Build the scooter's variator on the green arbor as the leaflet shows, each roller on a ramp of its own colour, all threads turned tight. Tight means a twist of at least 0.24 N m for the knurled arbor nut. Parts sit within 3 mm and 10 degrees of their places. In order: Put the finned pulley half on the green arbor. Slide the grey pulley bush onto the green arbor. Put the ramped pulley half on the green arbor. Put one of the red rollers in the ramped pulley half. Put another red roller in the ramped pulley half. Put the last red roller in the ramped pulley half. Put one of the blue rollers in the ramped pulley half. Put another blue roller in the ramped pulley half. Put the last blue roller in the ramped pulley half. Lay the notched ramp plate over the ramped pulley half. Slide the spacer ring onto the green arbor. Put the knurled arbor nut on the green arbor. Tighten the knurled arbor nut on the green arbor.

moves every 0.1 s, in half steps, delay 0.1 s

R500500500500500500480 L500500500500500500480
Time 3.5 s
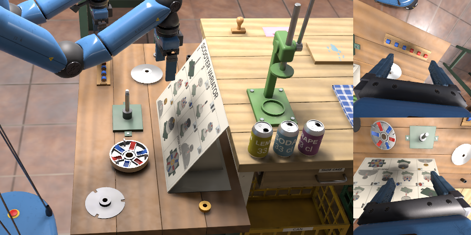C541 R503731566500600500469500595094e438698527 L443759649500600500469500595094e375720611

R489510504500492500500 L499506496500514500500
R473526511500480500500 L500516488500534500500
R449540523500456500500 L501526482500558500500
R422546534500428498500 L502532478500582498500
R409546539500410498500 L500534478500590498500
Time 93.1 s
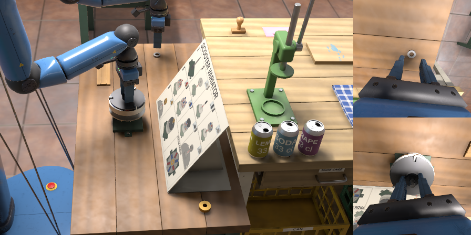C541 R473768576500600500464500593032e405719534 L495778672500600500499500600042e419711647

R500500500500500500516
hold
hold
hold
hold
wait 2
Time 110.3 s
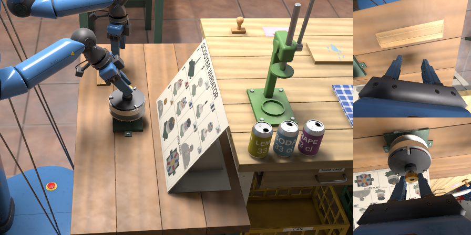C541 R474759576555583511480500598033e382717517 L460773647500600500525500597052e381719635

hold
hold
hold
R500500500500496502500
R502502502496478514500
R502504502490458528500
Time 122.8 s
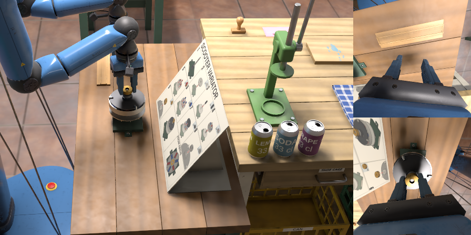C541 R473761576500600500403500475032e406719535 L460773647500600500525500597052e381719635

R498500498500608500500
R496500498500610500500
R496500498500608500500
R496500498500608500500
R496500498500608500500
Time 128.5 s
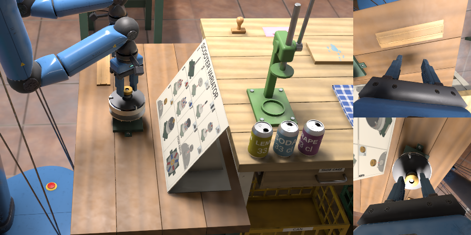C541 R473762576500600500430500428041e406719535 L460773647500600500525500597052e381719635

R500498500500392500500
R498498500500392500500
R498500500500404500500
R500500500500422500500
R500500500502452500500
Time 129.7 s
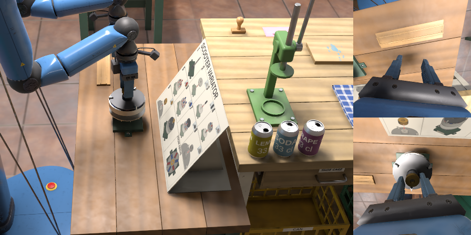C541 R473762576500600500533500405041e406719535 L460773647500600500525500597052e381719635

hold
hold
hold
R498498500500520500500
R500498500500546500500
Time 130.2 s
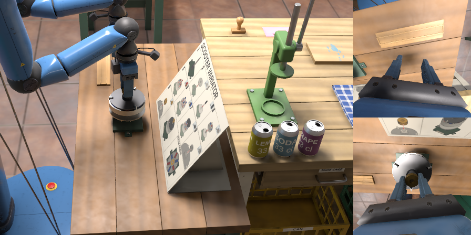C541 R473762576500600500531500405033e406719535 L460773647500600500525500597052e381719635

R500498500500574500500
R500498500500596498500
R500498500500606500500
R500498500500608500500
R500498498500608500500
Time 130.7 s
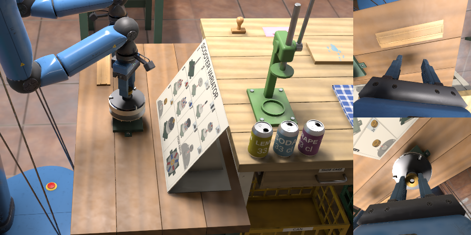C541 R473762576500600500461500408033e406719535 L460773647500600500525500597052e381719635

R498498498500608500500
R498498498500608500500
R498498498500608500500
R498498498500610500500
R498498498500610500500
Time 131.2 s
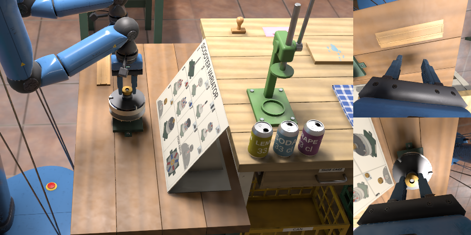C541 R473762576500600500400500495033e406719535 L460773647500600500525500597052e381719635

R498498498500608500500
R496498498500608500500
R496498498500608500500
R496498498500608500500
R496498498500608500500
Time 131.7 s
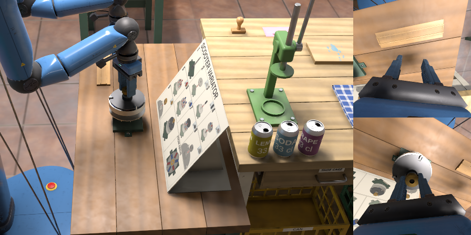C541 R473762576500600500445500583033e406719535 L460773647500600500525500597052e381719635

R496498498500608500500
R496498498500608502500
R496498500500608502500
R496498500500608500500
R496498500500608500500
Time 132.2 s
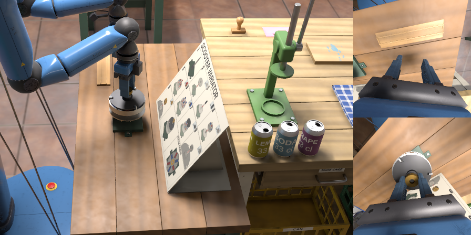C541 R473762576500600500543500591033e406719535 L460773647500600500525500597052e381719635

R496498500500610500500
R496498500502608500500
R496498502502608500500
R496498502500608500500
R496498502500608500500
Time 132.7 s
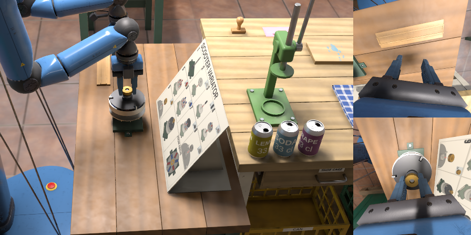C541 R473762575500600500600500510033e406719535 L460773647500600500525500597052e381719635

R498498502500608500500
R498498502500596500500
R498498502500576500500
R498498502500548500500
R498498502500520500500
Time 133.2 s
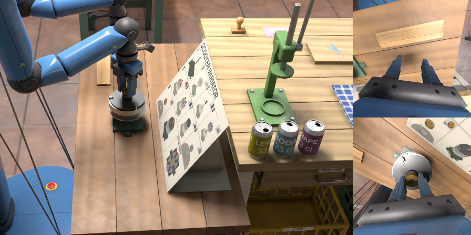C541 R473762575500600500576500435033e406719535 L460773647500600500525500597052e381719635

hold
hold
R498498502500498500510
R498498502500498500508
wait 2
R500500500
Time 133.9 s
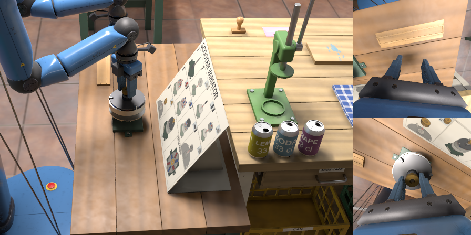C541 R473762576500600500570500428043e406719535 L460773647500600500525500597052e381719635

hold
R500500498500492500500
R500500500500468500500
R500500500500440500500
R500498500500414500500
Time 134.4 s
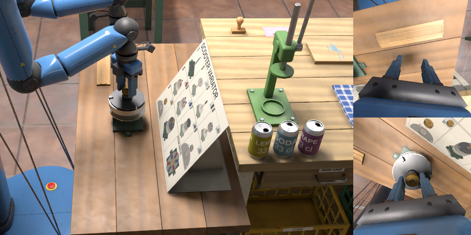C541 R473762576500600500577500436041e406719535 L460773647500600500525500597052e381719635

R500498500500398500500
R500500500500392500500
R500500500500392500500
R498500500500392500500
R498498500500392500500
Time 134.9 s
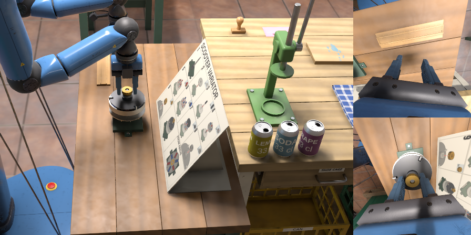C541 R473762576500600500597500524041e406719535 L460773647500600500525500597052e381719635

R500498500500392500500
R500498500500392500500
R500500500500392500500
R500500500500392500500
R500500500500392500500
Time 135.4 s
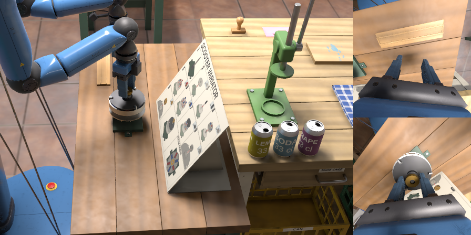C541 R473762576501600500530500595041e406719535 L460773647500600500525500597052e381719635

R500498500500392500500
R500498500498392500500
R500500500498392500500
R500500500500390500500
R500500500500392500500
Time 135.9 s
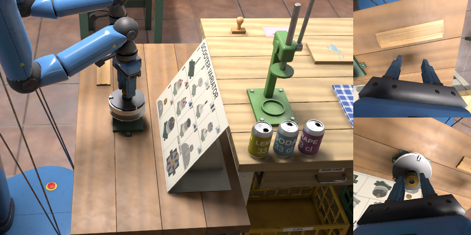C541 R473762576500600500434500575041e406719535 L460773647500600500525500597052e381719635

R500500498500392500500
R500498500500392500500
R498498500500392500500
R500500500500392500500
R500500500500392500500
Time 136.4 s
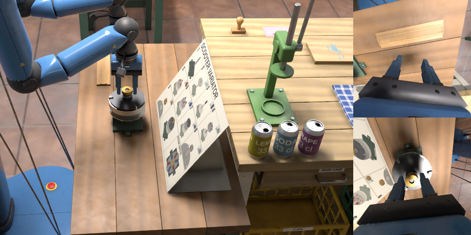C541 R473762576500600500402500482041e406719535 L460773647500600500525500597052e381719635

R500498500500392498500
R500498500500390498500
R500500500500392500500
R500500500500392500500
R500500500500398500500
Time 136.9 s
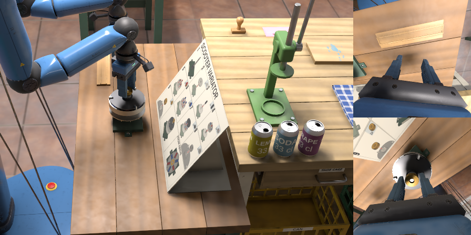C541 R473762576500600500465500406041e406719535 L460773647500600500525500597052e381719635

R500500500500414500500
R500498500500436500500
R498498500500466500500
hold
hold
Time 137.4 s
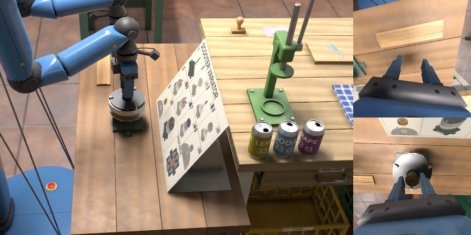C541 R473762576500600500533500406041e406719535 L460773647500600500525500597052e381719635

hold
R500500500500500500460
hold
hold
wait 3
R500500500500508498500
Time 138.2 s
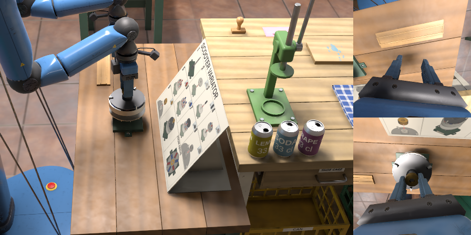C541 R473762576500600500533500406033e406719535 L460773647500600500525500597052e381719635

R500500500500534498500
R500500500500560500500
R500500500500584500500
R500500500500602500500
R500500500500608500500
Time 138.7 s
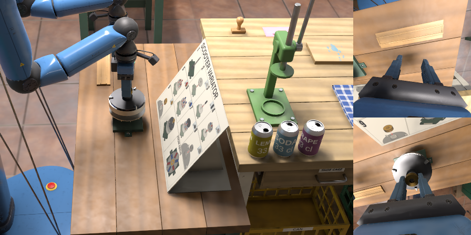C541 R473762576501600500492500400033e406719535 L460773647500600500525500597052e381719635

R500500498500608500500
R500500498500608500500
R500500498500610500500
R500500498502610500500
R500500498502608500500
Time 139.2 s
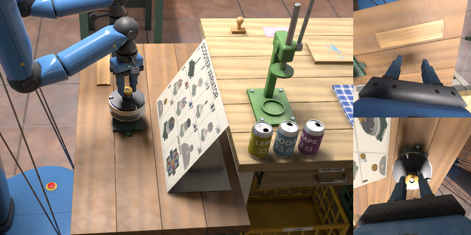C541 R473762576500600500410500456033e406719535 L460773647500600500525500597052e381719635

R498500496500608500500
R498500496500608500500
R498500496500608500500
R498500496500608500500
R496500498500608500500
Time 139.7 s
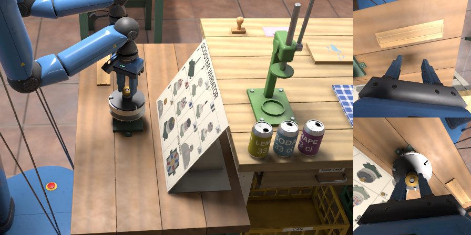C541 R473762576500600500416500554033e406719535 L460773647500600500525500597052e381719635

R496500498500610500500
R496500498500610500500
R496500498500608500500
R496500498500608500500
R496500498502608500500
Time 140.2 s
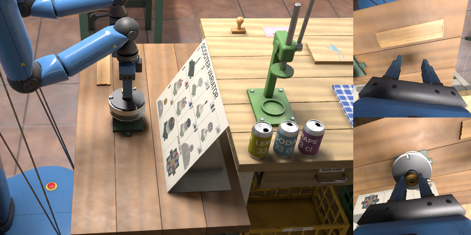C541 R473762576501600500503500600033e406719535 L460773647500600500525500597052e381719635

R496500500502608500500
R496500500502608500500
R496500500502608500500
R496500502502608500500
R496500502502608500500
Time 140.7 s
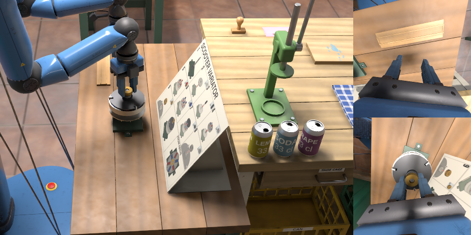C541 R473762575500600499581500558033e406719535 L460773647500600500525500597052e381719635

R498500502502608500500
R498500502502610500500
R498500502502602500500
R498500502500586500500
R500500502500564500500
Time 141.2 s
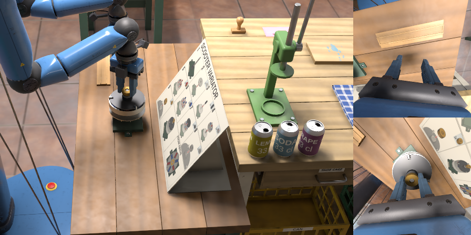C541 R473762575500600500588500452033e406719535 L460773647500600500525500597052e381719635

R500500502500534500500
hold
hold
R500500502500500500510
R500500502500500500508
hold
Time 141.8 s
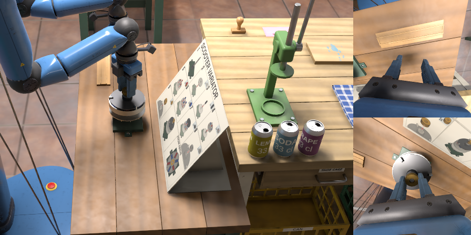C541 R473762575500600500570500428033e406719535 L460773647500600500525500597052e381719635

hold
hold
hold
R500498498500498500500
R500498498500478500500
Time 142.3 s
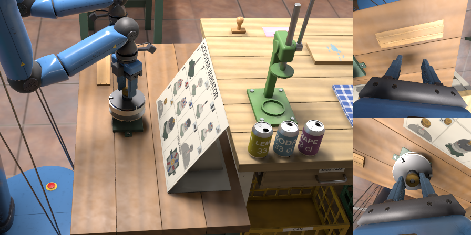C541 R473762576500600500570500429041e406719535 L460773647500600500525500597052e381719635

R498500500500452500500
R498500500500426500500
R500500500500404500500
R500500500500392500500
R500500500500390500500
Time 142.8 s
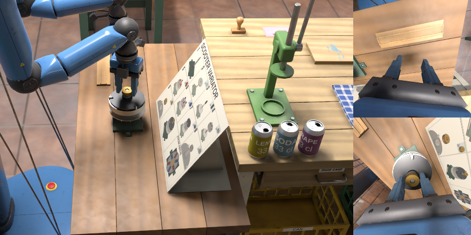C541 R473762576500600500599500484041e406719535 L460773647500600500525500597052e381719635

R500500500500390500500
R500500500500388500500
R500500500500390500500
R500500500500390500500
R500498500500390500500
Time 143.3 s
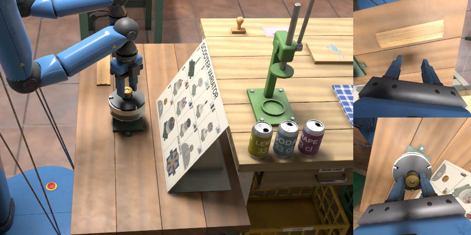C541 R473762576500600500563500578041e406719535 L460773647500600500525500597052e381719635

R500498500500390500500
R500500500500390500500
R500500500500390500500
R500500500498390500500
R500500500498390500500
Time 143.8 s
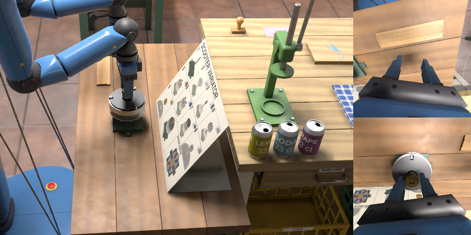C541 R473762576500600500464500593041e406719535 L460773647500600500525500597052e381719635

R500500500500402500500
R498500500500422500500
R498500500500452500500
R500500500500480500500
hold
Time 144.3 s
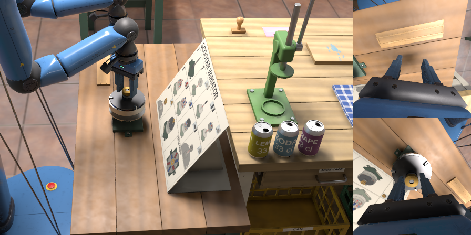C541 R473762576500600500412500548041e406719535 L460773647500600500525500597052e381719635

hold
R500498500500500500460
hold
hold
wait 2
R498500500
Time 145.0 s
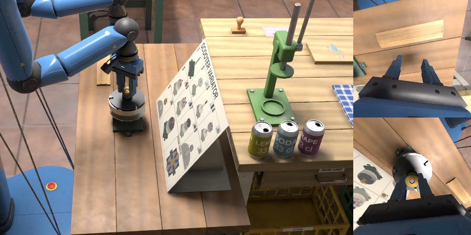C541 R473762576500600500412500547032e406719535 L460773647500600500525500597052e381719635

R498500500500502500500
R498500500500520500500
R498500500500546500500
R498500500500574500500
R498500500500596500500
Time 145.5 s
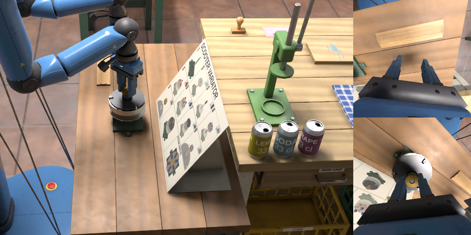C541 R473762576500600500426500567032e406719535 L460773647500600500525500597052e381719635

R498500500500606500500
R498500500500608500500
R498500500500608500500
R498500500500608500500
R498500500502594500500
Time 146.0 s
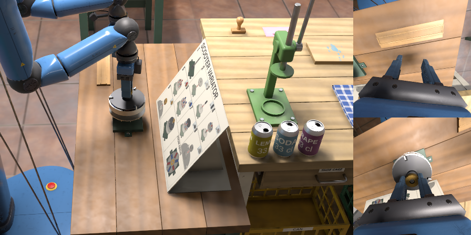C541 R473762576500600500506500600032e406719535 L460773647500600500525500597052e381719635

R498500500502576500500
R498500500500548500500
R498500500500520500500
hold
hold
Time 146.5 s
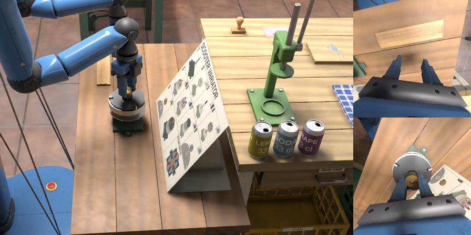C541 R473762576500600500561500580032e406719535 L460773647500600500525500597052e381719635

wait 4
R500500498
hold
hold
hold
R500500500500504500500
R500500500500514500500
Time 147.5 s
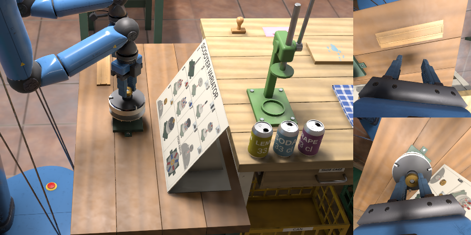C541 R473762576500600500561500579032e406719535 L460773647500600500525500597052e381719635

R500500498500526500500
R500500498500532500500
R500500500500532500500
R500498500500526500500
R500498500500518500500
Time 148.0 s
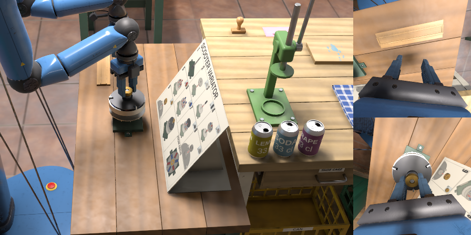C541 R473762576500600500577500563032e406719535 L460773647500600500525500597052e381719635

R500498500500514500500
R500498500500512500500
R500500500500498500500
hold
hold
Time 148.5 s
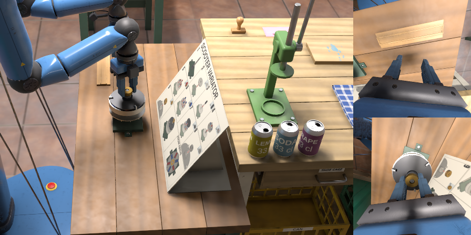C541 R473762576500600500581500558032e406719535 L460773647500600500525500597052e381719635

hold
hold
R500500500500500500518
hold
hold
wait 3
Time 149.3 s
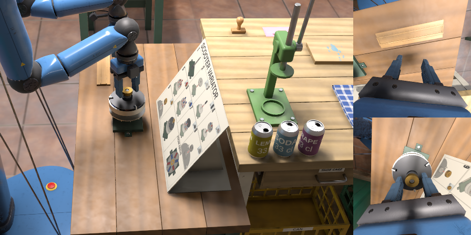C541 R473762576500600500581500558050e406719535 L460773647500600500525500597052e381719635

hold
hold
R500500500500496500500
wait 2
R498498500
hold
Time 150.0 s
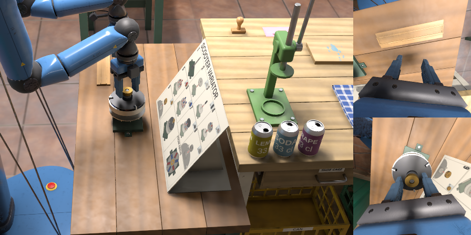C541 R473763576500600500580500560050e406719535 L460773647500600500525500597052e381719635

hold
R500500500500500500460
R500500500500500500460
R500500500500500500460
R500500500500500500460
R500500500500500500490
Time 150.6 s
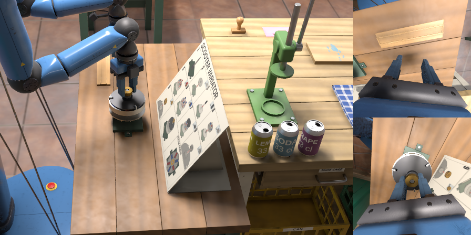C541 R473762576500600500580500560033e406719535 L460773647500600500525500597052e381719635

R500500500500500500490
R500500500500500500490
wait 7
R500500500500502500500
R500500500500510500500
R500500500500520500500
R500500500500522500500
R500500500500494500500
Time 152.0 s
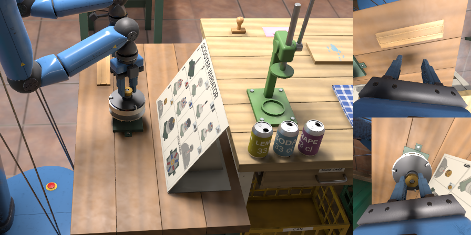C541 R473762576500600500582500557032e406719535 L460773647500600500525500597052e381719635

hold
hold
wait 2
R500500500500498500518
hold
hold
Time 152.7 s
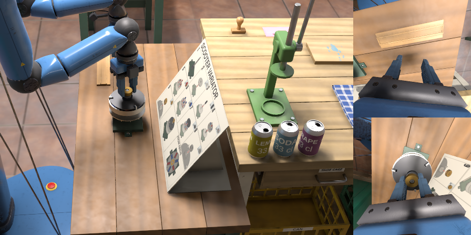C541 R473762576500600500583500557032e406719535 L460773647500600500525500597052e381719635

R500500500500498500500
hold
hold
hold
R500480498500498500520
R500462488500494500500
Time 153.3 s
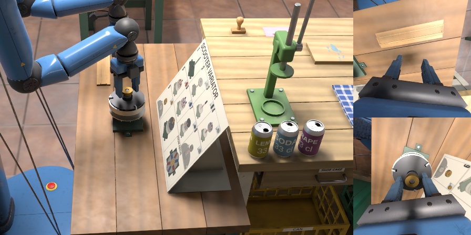C541 R473763576500600500582500557050e406719535 L460773647500600500525500597052e381719635

R500462456500478500500
R500474418500458500500
R500484394500440500500
R500490380500426500500
R500496378500422500500
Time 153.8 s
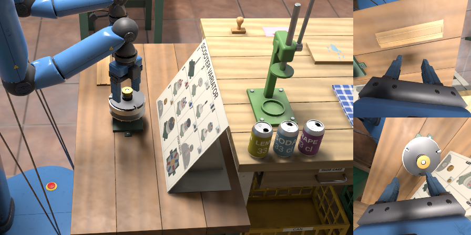C541 R473755560500600500562500579070e402719531 L460773647500600500525500597052e381719635

R502500384498426500500
R502502402496440500500
R502504422498458500500
R500504448498476500500
R500504468498490500500
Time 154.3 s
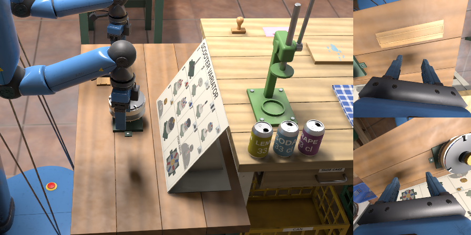C541 R473754532500600501506499600070e397719529 L460773647500600500525500597052e381719635

R500502484498496500500
hold
hold
hold
hold
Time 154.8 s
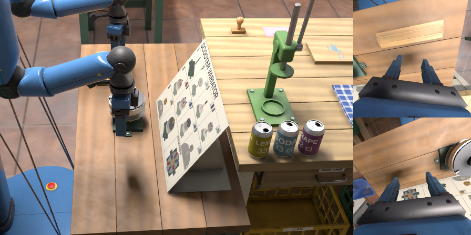C541 R473755528500600500501500600070e397719529 L460773647500600500525500597052e381719635

hold
hold
hold
hold
hold
